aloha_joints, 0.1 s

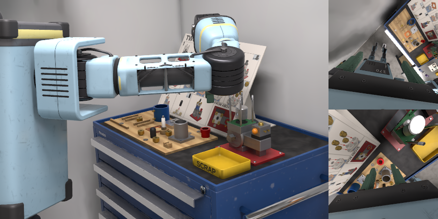R joints 94 73 -73 103 -89 101 -83, 415 -437 141, 0 1 -100, -93 -38 -1, 42. L joints 162 -2 -117 58 -24 105 -127, 361 -10 477, 0 0 -100, 0 -100 0, 110. Torso joints 509. Base. Camera -996 -889 558, 88 37 -29, 37 -93 -6
[2.830, -0.035, -2.050, 1.019, -0.426, 1.834, -2.213, 1.00, 1.636, 1.272, -1.274, 1.791, -1.549, 1.762, -1.441, 0.39, 0.509, 0.000, 0.000, 0.000]

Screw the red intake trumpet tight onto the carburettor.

[2.834, -0.034, -2.048, 1.021, -0.425, 1.834, -2.212, 1.00, 1.580, 1.241, -1.301, 1.807, -1.592, 1.695, -1.645, 0.39, 0.509, 0.000, 0.000, 0.000]
